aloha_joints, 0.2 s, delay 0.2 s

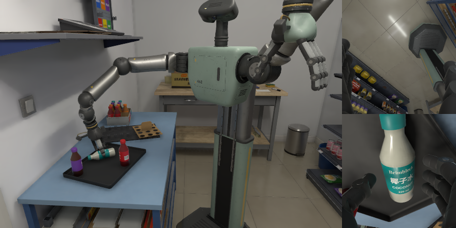R joints 91 40 -127 65 -67 23 -142, 546 -400 56, -21 5 -98, -22 -98 0, 66, tips 0 -43 145, 23 41 147, 0 41 147, -23 41 147. L joints 4 147 5 101 -85 57 -166, 385 457 541, 0 0 -100, 0 -100 0, 126, tips 0 76 145, 23 -74 147, 0 -74 147, -23 -74 147. Torso joints 836. Base. Camera 951 687 636, -61 -72 -32, -76 65 -1
[0.062, 2.560, 0.086, 1.755, -1.476, 0.995, -2.890, 1.00, 0.000, 0.076, 0.145, 0.023, -0.074, 0.147, 0.000, -0.074, 0.147, -0.023, -0.074, 0.147, 1.590, 0.697, -2.210, 1.128, -1.168, 0.407, -2.476, 0.53, 0.000, -0.043, 0.145, 0.023, 0.041, 0.147, 0.000, 0.041, 0.147, -0.023, 0.041, 0.147, 0.836, 0.000, 0.000, 0.000]

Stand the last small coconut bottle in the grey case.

[0.062, 2.560, 0.086, 1.754, -1.476, 0.995, -2.890, 1.00, 0.000, 0.076, 0.145, 0.023, -0.074, 0.147, 0.000, -0.074, 0.147, -0.023, -0.074, 0.147, 1.541, 0.690, -2.207, 1.112, -1.126, 0.389, -2.467, 0.54, 0.000, -0.044, 0.145, 0.023, 0.042, 0.147, 0.000, 0.042, 0.147, -0.023, 0.042, 0.147, 0.836, 0.000, 0.000, 0.000]
